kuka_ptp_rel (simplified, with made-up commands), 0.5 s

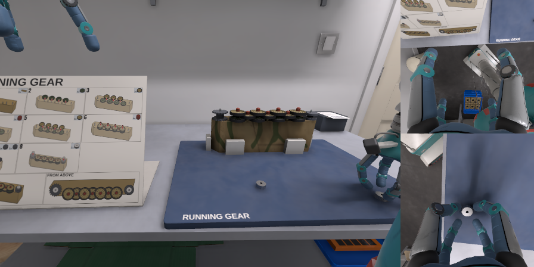R joints 35 130 -104 134 -104 22 -87, 87 -544 845, 0 0 -100, 23 -97 0, 33, tips 0 -24 123, 24 0 123, 0 23 123, -24 0 123. L joints 109 19 -71 75 -73 96 -10, 415 -52 1112, 0 0 -100, 0 -100 0, 126, tips 0 73 123, 73 0 123, 0 -73 123, -73 0 123. Torso joints 446. Base. Head -43 21. Camera 144 -63 1078, 68 -64 -36, -68 -73 0

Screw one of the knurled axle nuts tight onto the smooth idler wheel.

R: PTP_REL {A1 0.02, A2 -0.95, A3 -0.57, A4 -0.49, A5 -1.58, A6 -0.43, A7 1.47}
R: GRIP(33.9)
